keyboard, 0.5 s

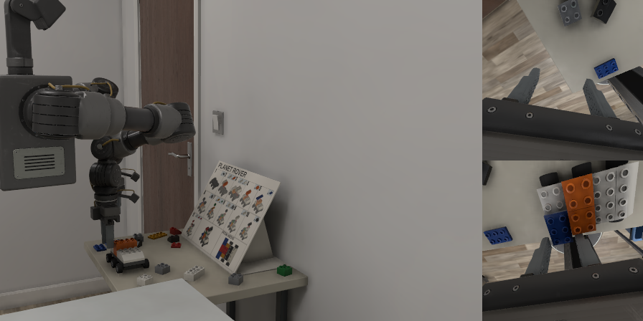R -398 505 1507, 0 100 0, 51 0 -86, 39. L -440 479 1732, 0 100 0, -23 0 -97, 71. Base. Camera 571, 0 16 99, 100 -1 0

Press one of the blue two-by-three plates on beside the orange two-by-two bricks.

R> d11 r25 w6 x31
